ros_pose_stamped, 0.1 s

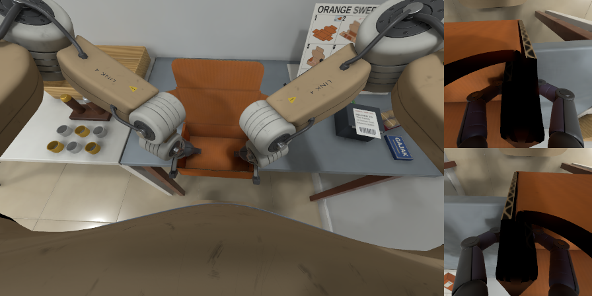R 320 -85 815, 34 -1 -94, 2 100 0, 4, tips 0 -13 129, 0 8 130. L 328 142 814, 34 0 -94, 2 100 0, 4, tips 0 12 130, 0 -9 130. Base. Head 3 63. Camera 85 3 1339, 45 2 -89, 4 -100 0
right_pose: {position: {x: 0.3203, y: -0.0851, z: 0.8153}, orientation: {x: 0.011, y: 0.985, z: -0.002, w: 0.171}}
right_gripper: {position: 0.0045}
right_thumb: {thumb_x: 0.0000, thumb_y: -0.0126, thumb_z: 0.1294}
right_index: {index_x: 0.0000, index_y: 0.0085, index_z: 0.1297}
left_pose: {position: {x: 0.3279, y: 0.1416, z: 0.8138}, orientation: {x: 0.008, y: 0.985, z: 0.001, w: 0.174}}
left_gripper: {position: 0.0042}
left_thumb: {thumb_x: 0.0000, thumb_y: 0.0122, thumb_z: 0.1299}
left_index: {index_x: 0.0000, index_y: -0.0086, index_z: 0.1302}
base: {forward: 0.0000, left: 0.0000, turn_left: 0.000}
head: {pan: 0.044, tilt: 1.103}

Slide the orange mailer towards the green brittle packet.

right_pose: {position: {x: 0.3197, y: -0.0831, z: 0.8154}, orientation: {x: 0.011, y: 0.985, z: -0.002, w: 0.171}}
right_gripper: {position: 0.0000}
right_thumb: {thumb_x: 0.0000, thumb_y: -0.0068, thumb_z: 0.1266}
right_index: {index_x: 0.0000, index_y: -0.0004, index_z: 0.1248}
left_pose: {position: {x: 0.3271, y: 0.1429, z: 0.8137}, orientation: {x: 0.008, y: 0.985, z: -0.001, w: 0.175}}
left_gripper: {position: 0.0000}
left_thumb: {thumb_x: 0.0000, thumb_y: 0.0051, thumb_z: 0.1257}
left_index: {index_x: 0.0000, index_y: 0.0014, index_z: 0.1242}
base: {forward: 0.0016, left: -0.0043, turn_left: 0.000}
